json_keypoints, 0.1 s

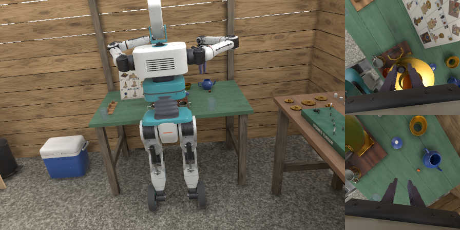R 461 -300 958, 0 0 -100, 68 -74 0, 35. L 388 62 1020, -1 0 -100, 94 -35 0, 35. Base. Camera -1606 -114 1619, 89 4 -45, 0 -100 -10
{"right": {"points": [461.0, -300.3, 1078.1, 442.4, -280.0, 958.2, 479.3, -320.3, 958.1]}, "left": {"points": [388.3, 62.7, 1139.8, 413.1, 52.4, 1019.7, 361.9, 71.8, 1019.9]}, "base": [0.0, 0.0, 0.000]}

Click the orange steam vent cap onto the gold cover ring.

{"right": {"points": [461.2, -300.3, 1078.0, 442.5, -280.1, 958.1, 479.4, -320.3, 958.0]}, "left": {"points": [387.0, 63.3, 1139.9, 411.9, 53.0, 1019.8, 360.9, 72.3, 1020.0]}, "base": [-0.2, 0.0, 0.000]}
